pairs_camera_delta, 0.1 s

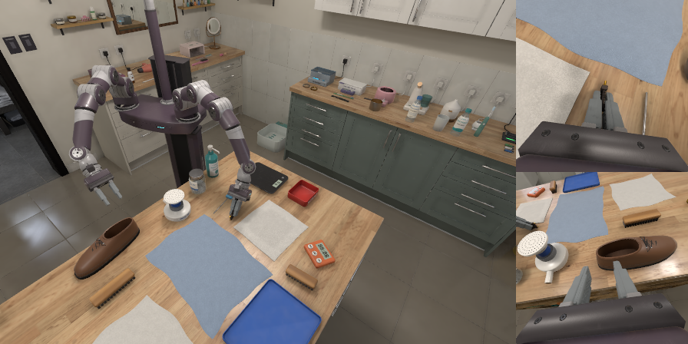R -594 112 1092, 57 82 5, -63 48 -61, 42. L -110 186 1218, -29 95 13, -89 -32 33, 9. Base. Camera 960, 3 -76 -65

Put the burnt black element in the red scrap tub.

R: position x=+0 y=+0 z=+0 | L: position x=+3 y=-19 z=-15 rotation rx=+0.1 ry=-0.2 rz=-0.2 grip=-9 | base forward=+0 left=+0 turn_left=+0.0
